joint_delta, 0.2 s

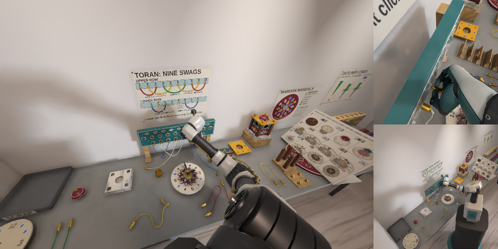R joints 14 44 95 26 -93 130, 480 -522 156, 60 22 -77, -36 -79 -50, 2, tips 17 34 106, 19 57 108, 6 45 63, -10 43 56, -22 42 51. Torso joints 417. Base. Head -45 35. Camera 55 -67 717, 58 -58 -58, -71 -71 0

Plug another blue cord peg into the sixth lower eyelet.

R486509517507499513498t502508496i502491494m500500500r500499500l500500499 B500500500
